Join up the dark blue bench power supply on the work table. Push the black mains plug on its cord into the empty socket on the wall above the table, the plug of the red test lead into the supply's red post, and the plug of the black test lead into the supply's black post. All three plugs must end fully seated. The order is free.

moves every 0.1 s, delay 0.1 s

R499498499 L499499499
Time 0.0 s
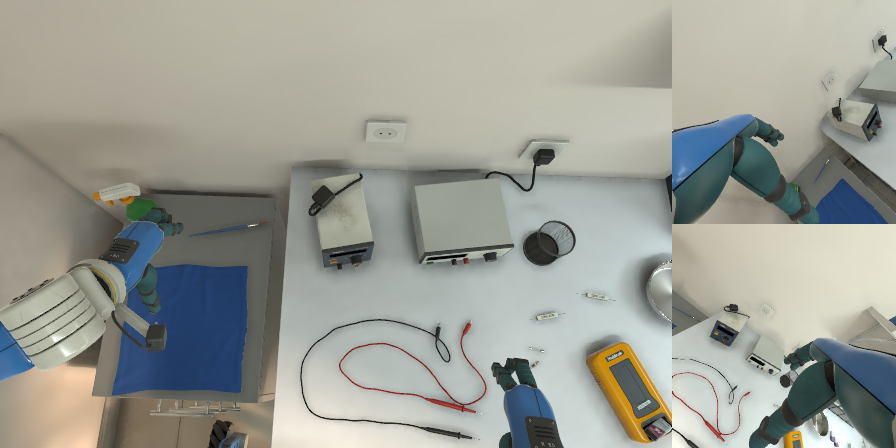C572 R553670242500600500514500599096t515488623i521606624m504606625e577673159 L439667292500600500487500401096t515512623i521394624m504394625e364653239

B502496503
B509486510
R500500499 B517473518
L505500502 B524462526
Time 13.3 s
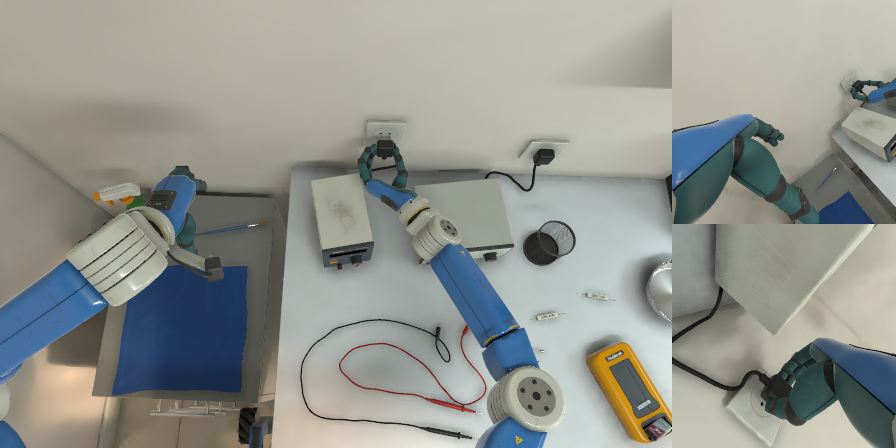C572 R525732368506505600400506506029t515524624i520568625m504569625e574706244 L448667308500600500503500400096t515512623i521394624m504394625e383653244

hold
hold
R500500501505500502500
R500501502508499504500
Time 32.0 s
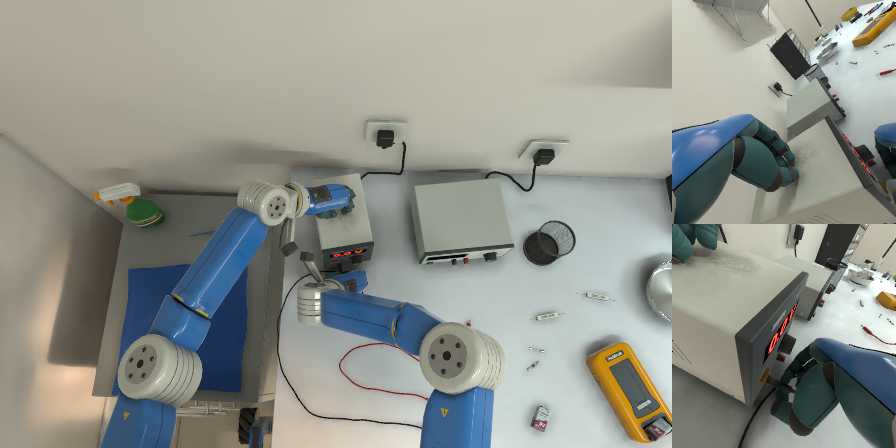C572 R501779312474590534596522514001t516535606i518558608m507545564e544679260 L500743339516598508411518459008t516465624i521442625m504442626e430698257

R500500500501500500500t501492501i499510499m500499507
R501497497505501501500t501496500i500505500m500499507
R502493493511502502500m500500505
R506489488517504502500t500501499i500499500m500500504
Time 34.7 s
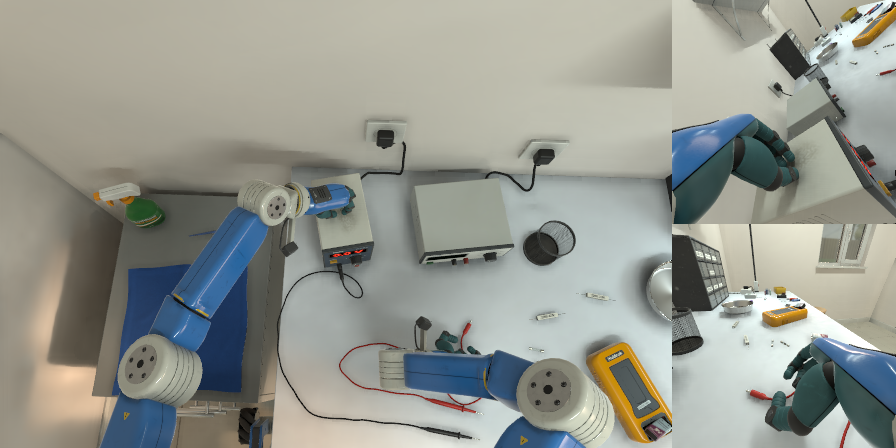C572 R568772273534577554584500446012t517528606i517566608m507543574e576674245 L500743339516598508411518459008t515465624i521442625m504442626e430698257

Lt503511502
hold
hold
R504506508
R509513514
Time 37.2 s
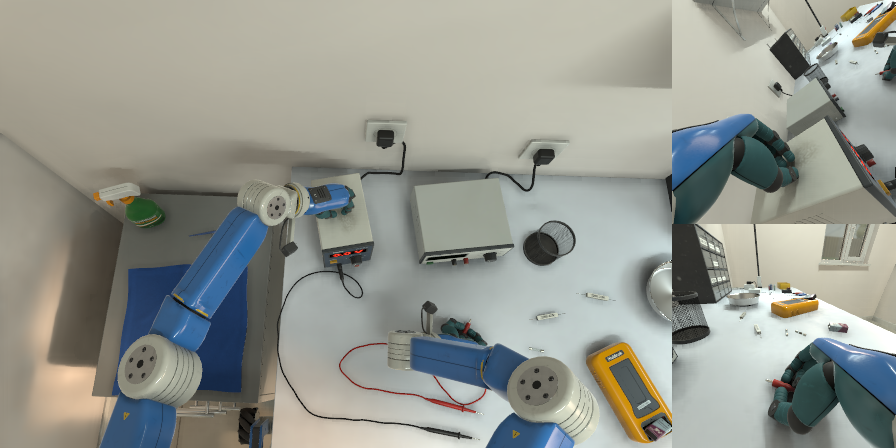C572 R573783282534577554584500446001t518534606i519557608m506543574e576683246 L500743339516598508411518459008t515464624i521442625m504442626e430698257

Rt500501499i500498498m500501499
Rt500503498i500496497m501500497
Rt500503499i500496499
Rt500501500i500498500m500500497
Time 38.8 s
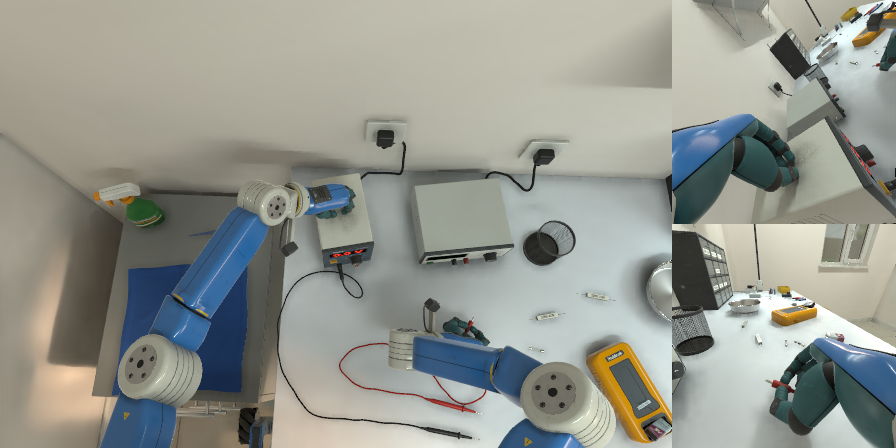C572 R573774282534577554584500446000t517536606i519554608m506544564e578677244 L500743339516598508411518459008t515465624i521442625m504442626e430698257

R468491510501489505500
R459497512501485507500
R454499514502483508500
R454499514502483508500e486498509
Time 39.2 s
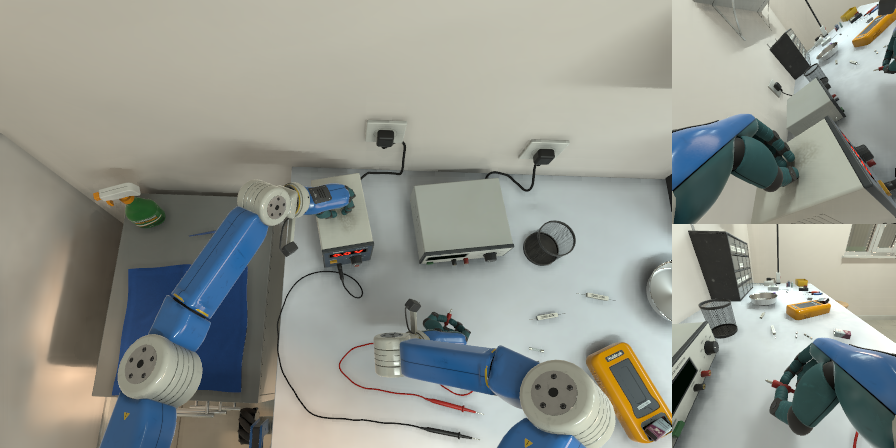C572 R558770286517578560592509462000t518536606i519554608m506545563e577674245 L500743339516598508411518459008t515465624i521442625m504442626e430698257

R453500514502483508500e485497510
R453500514502483508500
R453500514502483508500
R455500514501483508500t502516491i503486490
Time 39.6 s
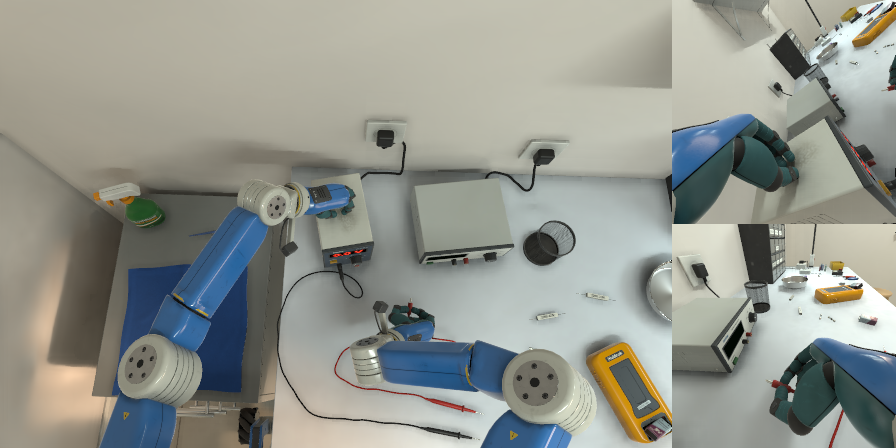C572 R537770292493577564597520486000t518536606i519554608m506545563e571673249 L500743339516598508411518459008t515465624i521442625m504442626e431698257

R454501515501483508500t502513493i503488492m500500499
R455503517502484508500t502516491i503486490
R461508520502486507500t502514492i503487491e486509508
R475518524501491505500t503517490i504484489e483514509
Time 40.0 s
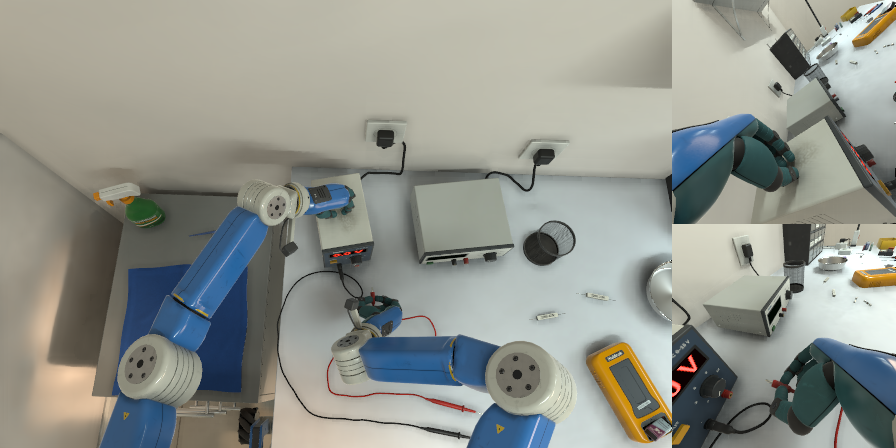C572 R517771298470573561595531510000t517536606i519554608m506545562e566675252 L500743339516598508411518459008t515465624i521442625m504442626e431698257

R487524525t503520488i504482487
R494519522500499501500t504522485i505480484
R498511515t504524483i506478482
R500504508t504525482 Lt502510502
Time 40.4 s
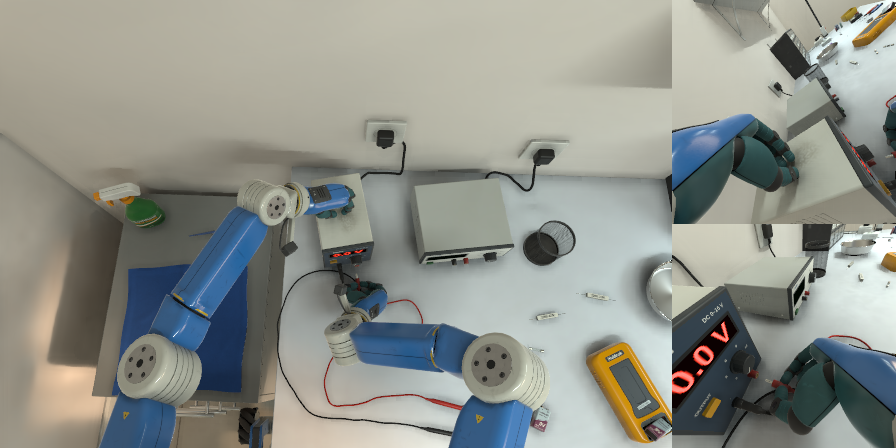C572 R511778308464572559593534515000t518536606i519554608m506545562e560681255 L500743339516598508411518459008t516464624i521442625m504442626e430698257

Rt503521486i505480485
Rt503517489i504483488m500501498
Rt502513492i503487491
R500500501498499500500i503487492m500500499
R501499503493499499500t502513493m500500501
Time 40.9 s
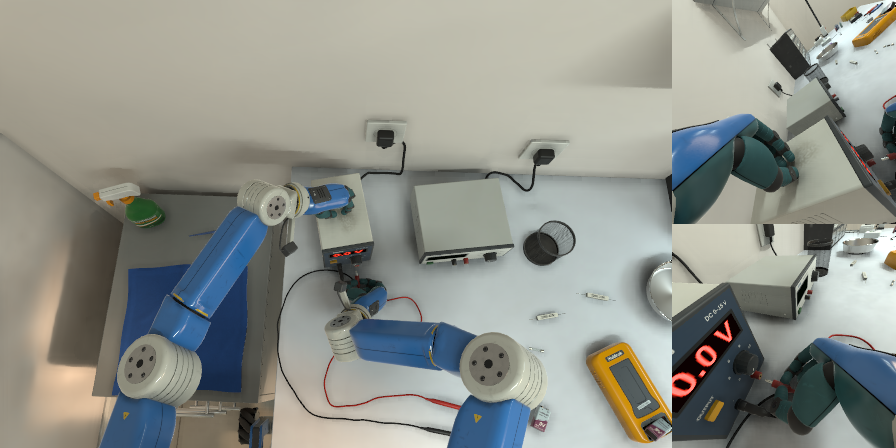C572 R511779309464572559593534515000t518536606i519554608m506546561e559682256 L500743339516598508411518459008t515464624i521442625m504442626e430698257

R502498504489498498500
R501497504487498497500
R501497505488498498500
R500498506491499499500
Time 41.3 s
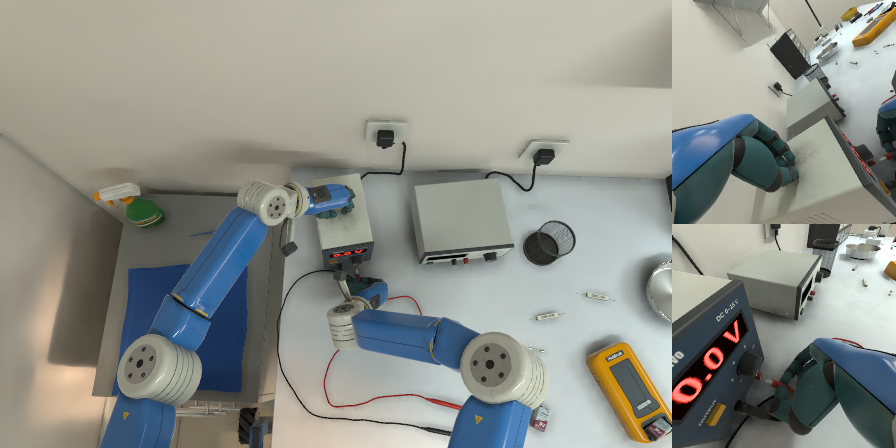C572 R512779309465580548593534513000t517536606i519554608m506546562e558678256 L500743339516598508411518459008t515464624i521442625m504442626e430698257

R500499506494499499500
R499499506
R500500506499500500500 Lt502510503
Rt502515491i503485490m500499501
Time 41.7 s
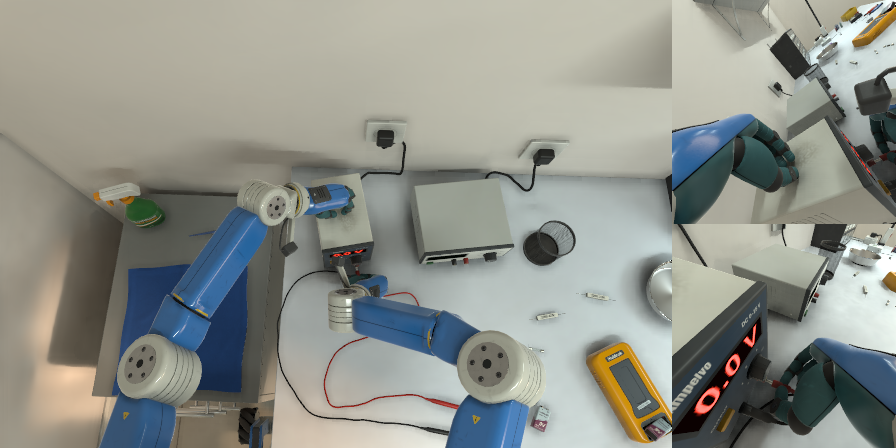C572 R511778311465585540594533511000t517536606i519554608m506546562e557677256 L500743339516598508411518459008t515464624i521442625m504442626e430698257

Rt503518488i504483487
Rt504521486i505481485
Rt504523484i505479483 Lt503511502
Rt505525482i506477481
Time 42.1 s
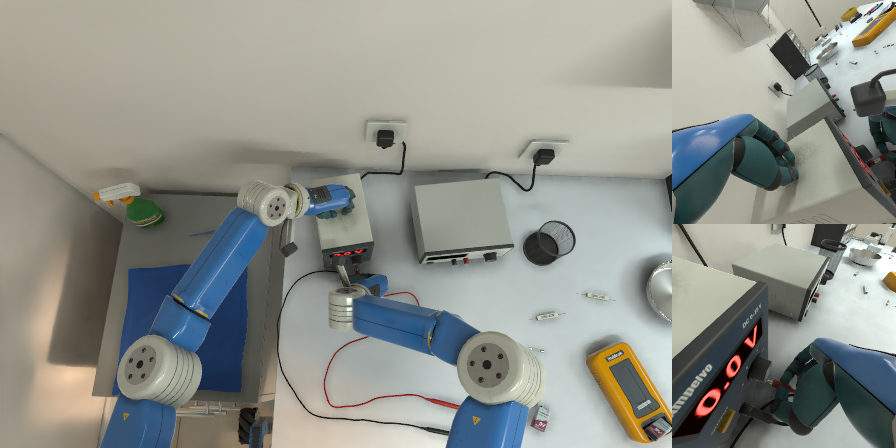C572 R511778311465585540594534511000t517536606i519554608m507545562e557677256 L500743339516598508411518459007t515464624i521442625m504442626e430698257

R499500505501501500500t505526481i506476479
R498500507501502500500
R498500510501502500500
R498499513
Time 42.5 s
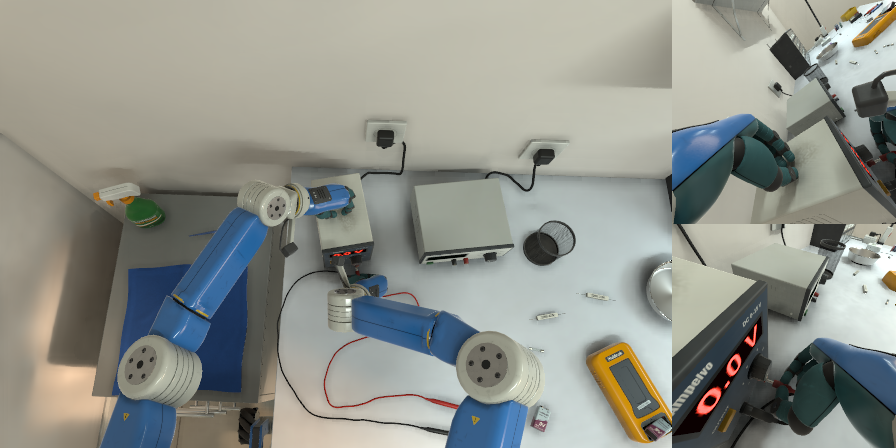C572 R511779311465585541594534510000t517537606i519555608m507545562e557678256 L500743339516598508411518459008t515464624i521442625m504442626e430698257

R497499515
R496498517
R496498513
hold
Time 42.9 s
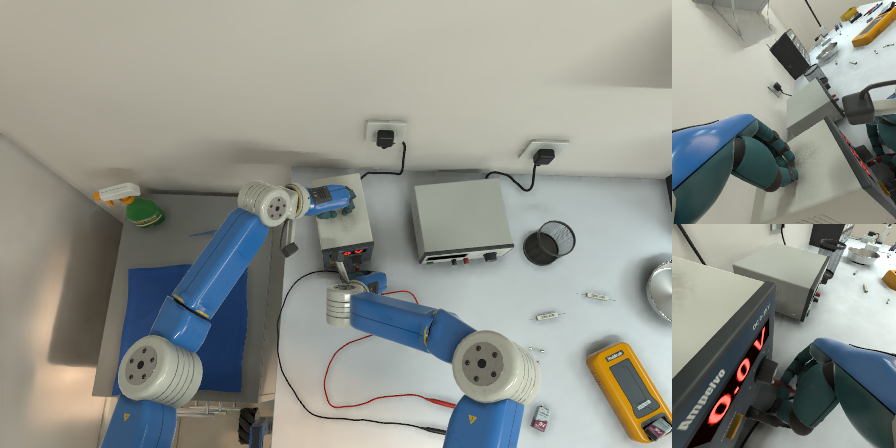C572 R511779314466584541594534509000t516537606i519555608m507545562e555679257 L500743339516598508411518459008t514465624i521442625m504442626e430698257

R497498508
hold
Rt505524482i506476480 Lt504512502i500498500m500498499
R497498506t503513493i503487492 Lt504525501i500487500m500487499
R498498503t500499500i500499500 Lt504537500i500479500m500480500
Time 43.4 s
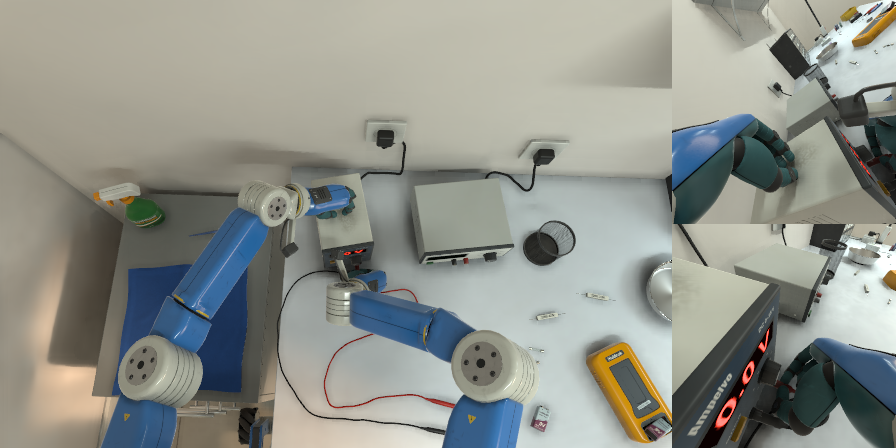C572 R511779314466584541594534509000t516537606i519555608m507545562e555679257 L500743339516598508411518459010t514465624i521440625m504440625e430698257

R498499502t500497500i500502500 Lt504541499i500482500m500482500
Rt500495500i500504500 Lt503540498m500490500
Rt500491501i499511499m500499503 L495506499t504535497m500496500
Rt501493501i499511499m500499506 L494495499t501530496
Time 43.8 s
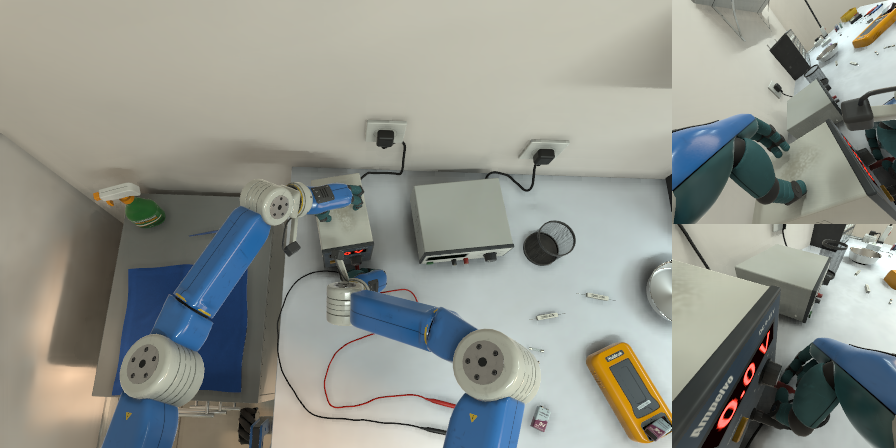C572 R511779314465584542594534509004t516533606i519558608m507545563e555679257 L501742339516598508410517459052t516487624i521420625m504420625e431698257

R501494498t501497500i499506499m500500507 L494478500t500520496
R503484493i499500500m500500506 L497456499t501497501
R506473485t501501500i500498500m500500506e511480494 L497443496t500480503
R506465477e514474491 L496440494t500478503
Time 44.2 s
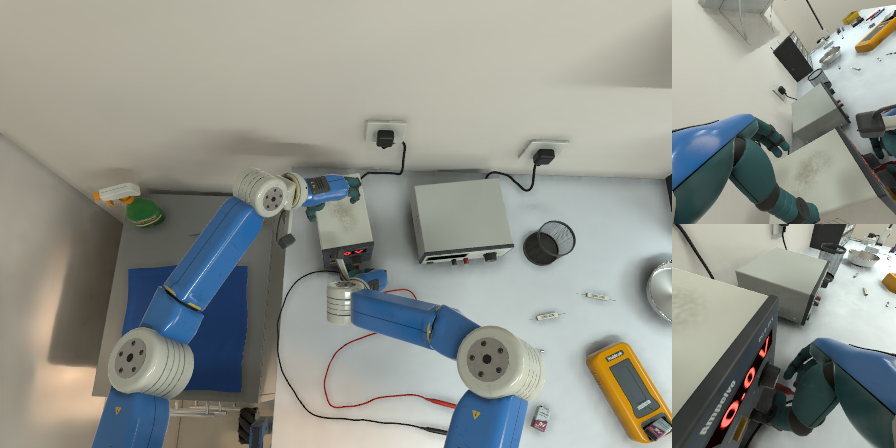C572 R511775313466584541594534509012t517528606i517566608m507544571e557676256 L500731340516599507411517459072t518507622i521420625m504420625e428694258

R505462473e516471488 L495443494t499484501
R503463470 L494448496t498492500
R502465470 L495456497t498497500
R501466471 L496467497
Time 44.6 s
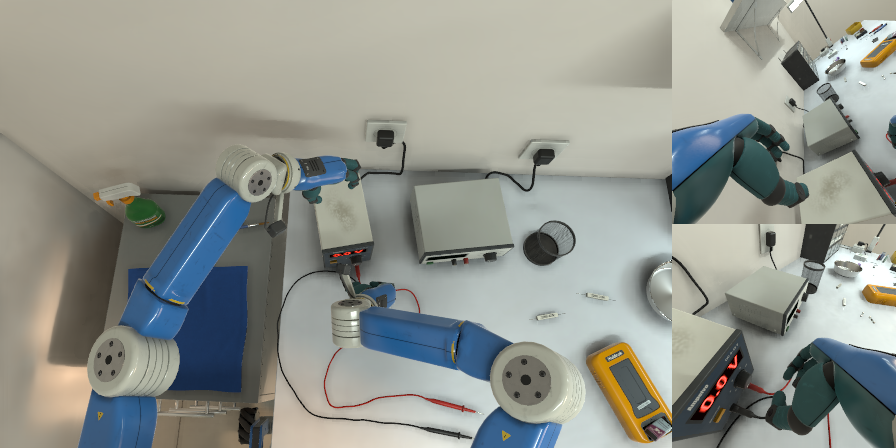C572 R514762303466584542594534509011t517529607i518565608m507544574e564664251 L498710338516599507410517459053t517488624i521420625m504420625e425683259

R500471476 L497480497
R500479482 L498491498
R500488490
R499495496
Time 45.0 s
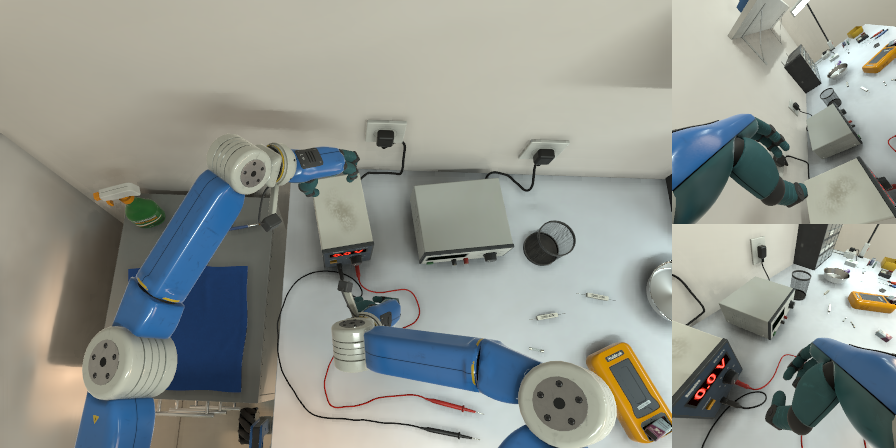C572 R514749293466584542594534510011t517529607i518565608m507544574e569656245 L497701338516599507411517459052t515487624i521420625m504420625e426678258

hold
hold
hold
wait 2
R499498498 L497499497
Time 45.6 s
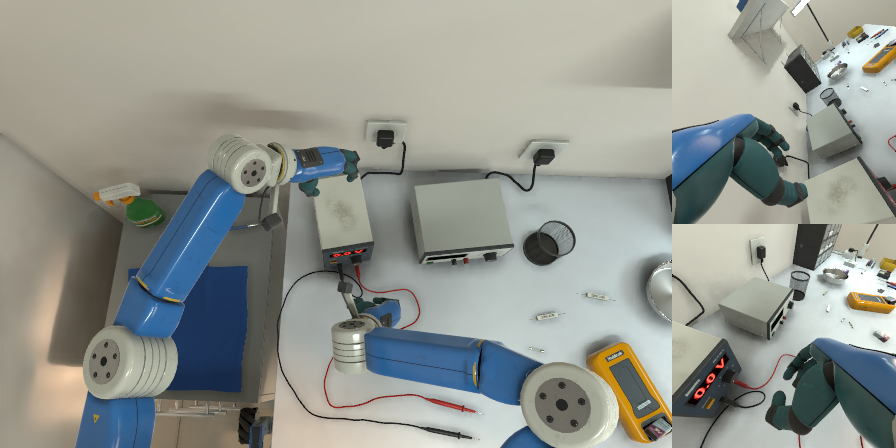C572 R514749292466584541594534509011t517529607i518565608m507544574e570656245 L497701338516599507411517459052t515487624i521420625m504420625e426678258

R499498497
hold
hold
hold
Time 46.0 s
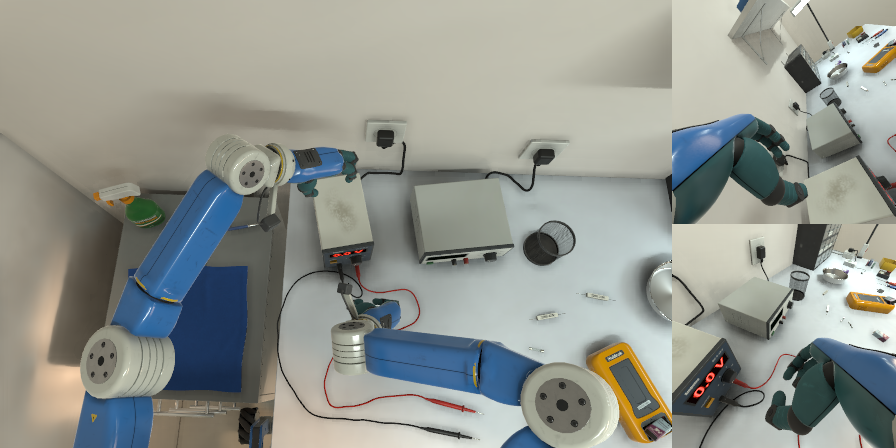C572 R514749292466584541594534509011t517529607i518565608m507544574e570656245 L497701338516599507411517459052t515487624i521420625m504420625e425678259

hold
hold
hold
hold
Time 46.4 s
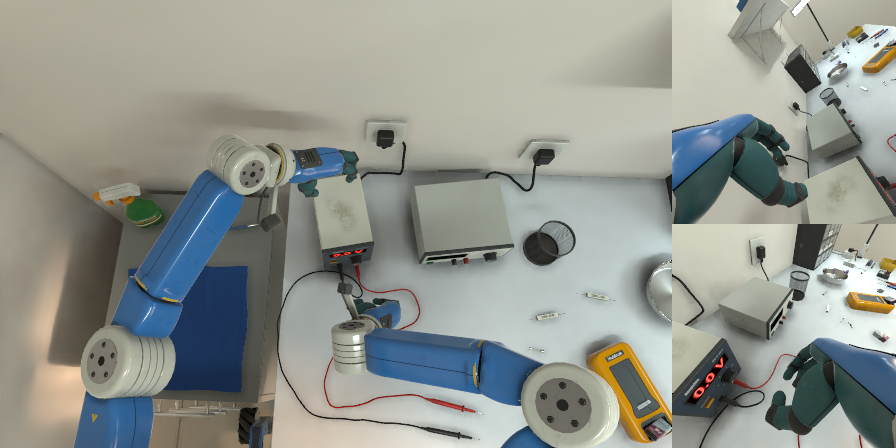C572 R514749292466584541594534509011t517529607i518565608m507544574e570656245 L497701338516599507411517459052t515487624i521420625m504420625e425678259

hold
hold
hold
hold
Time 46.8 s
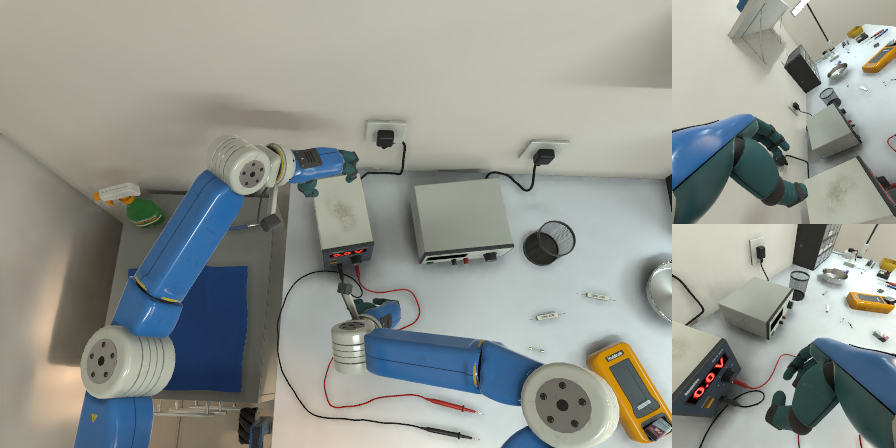C572 R514749292466584541594534509011t517529607i518565608m507544574e570656245 L497701338516599507411517459052t515487624i521420625m504420625e425678259

done
